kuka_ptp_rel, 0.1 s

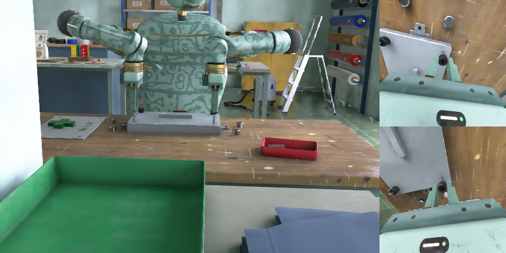R joints 122 32 -110 105 -105 91 -49, 506 -136 90, -1 -1 -100, 100 0 -1, 20. L joints 111 36 -96 106 127 -104 13, 505 141 91, 0 0 -100, 100 0 0, 20. Torso joints 209. Base. Camera 1954 113 377, -97 -4 -24, -4 100 2

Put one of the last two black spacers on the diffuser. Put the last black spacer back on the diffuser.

R: PTP_REL {A1 -0.37, A2 -0.09, A3 -0.12, A4 -0.23, A5 -0.18, A6 -0.28, A7 0.02}
R: GRIP(0.5)
L: PTP_REL {A1 -0.42, A2 -0.24, A3 -0.02, A4 -0.35, A5 -0.45, A6 0.21, A7 -0.19}
L: GRIP(0.4)
